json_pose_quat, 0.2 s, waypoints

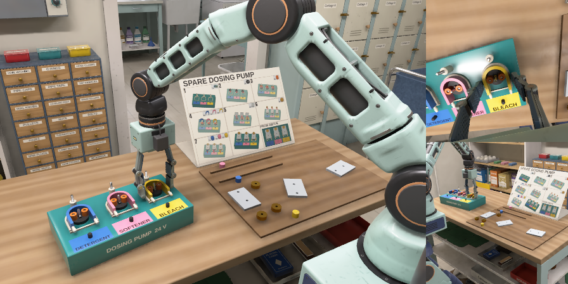R 544 269 93, 0 0 -100, 13 -99 0, 70. Base. Camera -208 512 635, 78 -43 -46, -47 -88 3
{"arm": {"position": [0.544, 0.269, 0.093], "rotation": [0.000, 0.998, 0.067, -0.001], "gripper": 0.070}, "base": [0.000, 0.000, 0.000]}

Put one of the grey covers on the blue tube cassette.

{"arm": {"position": [0.544, 0.269, 0.100]}}
